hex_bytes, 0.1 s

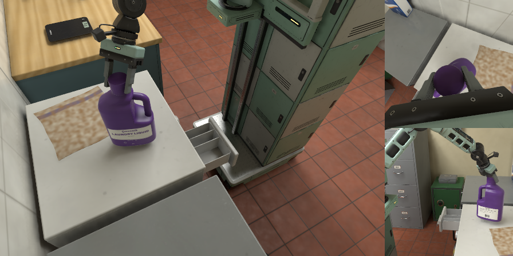R -202 496 525, -21 83 -52, -92 0 38, 57. Camera 1642, 2 80 60, 100 -3 0

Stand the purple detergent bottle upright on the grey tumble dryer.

800800800800800800928
